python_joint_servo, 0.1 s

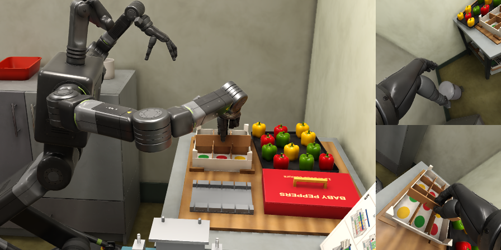R joints 102 40 -87 85 121 -64 -48, 541 -99 907, 0 9 -100, 7 99 9, 0, tips 15 41 124, 23 53 126, 6 53 125, -9 41 58, -21 38 54. L joints -44 80 102 123 96 -99 24, 324 433 1051, 0 0 -100, -100 0 0, 96, tips 15 12 123, 21 -106 124, 4 -106 125, -13 -107 122, -28 -104 102. Torso joints 183. Base. Camera 368 -1514 1517, 4 93 -37, 100 -4 1
right.servo_j([1.777, 0.704, -1.519, 1.479, 2.118, -1.117, -0.830])
right.gripper.move(0.000)
right.move_thumb(0.015, 0.041, 0.124)
right.move_index(0.023, 0.053, 0.126)
right.move_middle(0.006, 0.053, 0.125)
right.move_ring(-0.009, 0.041, 0.058)
right.move_little(-0.021, 0.038, 0.054)
left.servo_j([-0.773, 1.404, 1.778, 2.146, 1.681, -1.735, 0.418])
left.gripper.move(0.096)
left.move_thumb(0.015, 0.012, 0.123)
left.move_index(0.021, -0.106, 0.124)
left.move_middle(0.004, -0.106, 0.125)
left.move_ring(-0.013, -0.107, 0.122)
left.move_little(-0.028, -0.104, 0.102)
torso.move(0.183)
base.move(0.000, 0.000, 0.000)

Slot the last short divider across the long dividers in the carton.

right.servo_j([1.772, 0.707, -1.523, 1.481, 2.115, -1.114, -0.822])
right.move_thumb(0.018, 0.066, 0.112)
right.move_index(0.020, 0.038, 0.120)
right.move_middle(0.005, 0.042, 0.119)
right.move_ring(-0.010, 0.041, 0.057)
right.move_little(-0.020, 0.038, 0.054)
